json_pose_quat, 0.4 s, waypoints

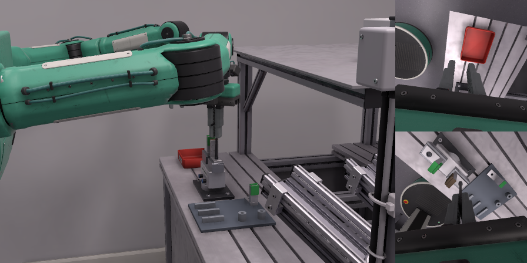R 611 70 171, 0 1 -100, 79 -61 0, 5. L 575 370 189, 0 -1 -100, 100 -4 0, 22. Base. Camera 288 -1053 473, 23 94 -25, 97 -24 -1
{"right": {"position": [0.611, 0.070, 0.171], "rotation": [0.002, -0.897, -0.442, -0.002], "gripper": 0.005}, "left": {"position": [0.575, 0.370, 0.189], "rotation": [0.004, 0.722, 0.692, -0.002], "gripper": 0.022}, "base": [0.000, 0.000, 0.000]}

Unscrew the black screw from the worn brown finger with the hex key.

{"right": {"position": [0.612, 0.070, 0.175], "rotation": [-0.001, -0.924, -0.382, -0.002], "gripper": 0.000}, "left": {"position": [0.576, 0.370, 0.188], "rotation": [0.005, 0.723, 0.691, -0.002]}}
